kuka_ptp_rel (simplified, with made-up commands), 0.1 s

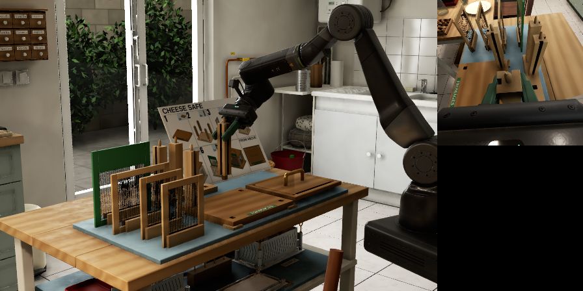R joints -25 41 66 57 74 81, 525 382 206, -24 78 -58, 96 29 -1, 30. Torso joints 461. Base. Camera -988 1237 535, 85 -48 -20, -49 -87 0

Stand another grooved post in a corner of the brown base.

PTP_REL {A1 0.93, A2 -1.03, A3 2.26, A4 0.41, A5 -0.12, A6 -1.77}
GRIP(0.3)
